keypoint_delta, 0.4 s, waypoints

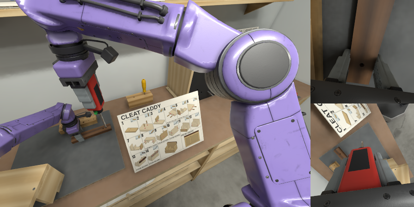R -181 233 273, 0 100 0, 3 0 -100, 46. L -432 631 398, 0 100 0, 43 0 -90, 44. Base. Head -15 43. Camera 655, 0 68 73, 100 0 0

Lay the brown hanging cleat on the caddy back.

R499498499503500492502500511 L500486498496500509504500491 B500500500 E501501
